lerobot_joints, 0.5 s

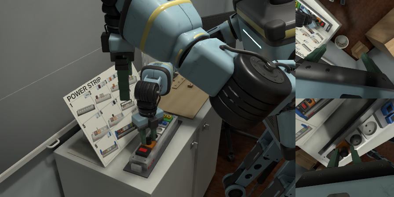R joints 78 11 -79 83 -120 91 124, 465 -7 73, 0 0 -100, -83 -56 0, 33. L joints 123 40 -75 84 -80 115 -133, 509 263 459, 0 0 -100, 0 100 0, 110. Torso joints 472. Base. Camera 456 838 753, 1 -86 -51, -100 1 -2
{"right_j1.pos": 77.7, "right_j2.pos": 10.7, "right_j3.pos": -78.7, "right_j4.pos": 82.6, "right_j5.pos": -119.7, "right_j6.pos": 90.7, "right_j7.pos": 124.4, "right_grip.pos": 30, "left_j1.pos": 122.8, "left_j2.pos": 40.4, "left_j3.pos": -75.2, "left_j4.pos": 83.8, "left_j5.pos": -80.2, "left_j6.pos": 115.1, "left_j7.pos": -132.8, "left_grip.pos": 100, "t1.pos": 472.3, "forward.pos": 0.0, "left.pos": 0.0, "turn_left.pos": 0.0}

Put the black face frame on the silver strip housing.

{"right_j1.pos": 79.4, "right_j2.pos": 16.2, "right_j3.pos": -77.5, "right_j4.pos": 90.5, "right_j5.pos": -117.0, "right_j6.pos": 93.4, "right_j7.pos": 120.5, "right_grip.pos": 34, "left_j1.pos": 122.8, "left_j2.pos": 40.3, "left_j3.pos": -75.2, "left_j4.pos": 83.8, "left_j5.pos": -80.2, "left_j6.pos": 115.1, "left_j7.pos": -132.8, "left_grip.pos": 100, "t1.pos": 472.3, "forward.pos": -0.1, "left.pos": 0.0, "turn_left.pos": 0.0}
